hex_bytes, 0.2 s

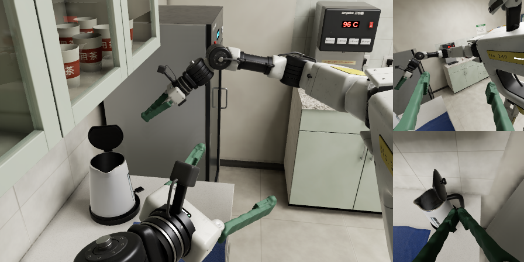R -184 516 1133, -78 62 -9, -14 -2 99, 0. L 52 320 461, 55 7 83, 76 36 -54, 124. Camera 831, 0 45 89, 100 1 0

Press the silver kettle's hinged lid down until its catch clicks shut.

9238C19D57B782D86CFFD8008007FF800800800000
